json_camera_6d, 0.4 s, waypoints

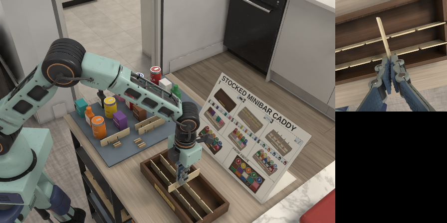R 46 224 1113, -3 74 67, 59 56 -59, 2. Base. Camera 1909, 2 -74 -67
{"arm": {"position": [0.046, 0.224, 1.113], "rotation": [0.810, -0.374, 0.452, 0.586, 0.557, -0.589], "gripper": 0.002}, "base": [0.000, 0.000, 0.000]}

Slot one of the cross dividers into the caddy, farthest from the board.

{"arm": {"position": [0.093, 0.266, 1.089], "rotation": [0.810, -0.377, 0.448, 0.585, 0.552, -0.594], "gripper": 0.000}, "base": [0.000, 0.000, 0.000]}
